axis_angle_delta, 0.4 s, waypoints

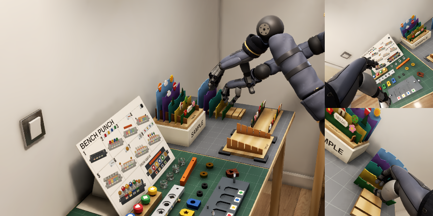R 619 -178 79, 24 2 -97, 97 6 24, 13, tips 15 33 124, 21 61 125, 4 61 125, -12 61 121, -27 63 109. L 404 459 432, 0 0 -100, -100 0 0, 96, tips 15 12 123, 21 -106 124, 4 -106 125, -13 -107 122, -28 -104 102. Base. Camera 50 1599 929, 42 -80 -43, -89 -45 -4

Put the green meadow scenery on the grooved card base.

right position: 0.8 0.1 -3.5; rotation: -0.63 -0.26 0.73 0.2; gripper: 1.3; thumb: 0.0 0.0 0.0; index: 0.0 0.0 0.0; middle: 0.0 0.0 0.0; ring: 0.0 0.0 0.0; little: 0.0 0.0 0.0
left position: 0.0 0.0 0.0
base: 0.0 0.0 0.0
